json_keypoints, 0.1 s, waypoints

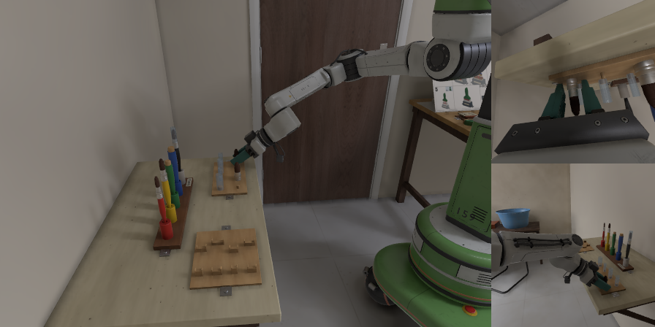R 745 -433 30, 63 -46 -63, 59 80 0, 33. Camera 1158 489 526, -39 -80 -46, -89 46 -4
{"arm": {"points": [669.6, -377.0, 104.8, 729.1, -453.9, 29.6, 760.5, -411.3, 29.6]}}

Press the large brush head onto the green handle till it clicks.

{"arm": {"points": [669.5, -376.5, 105.0, 739.2, -439.8, 29.9, 751.0, -423.6, 29.9]}}
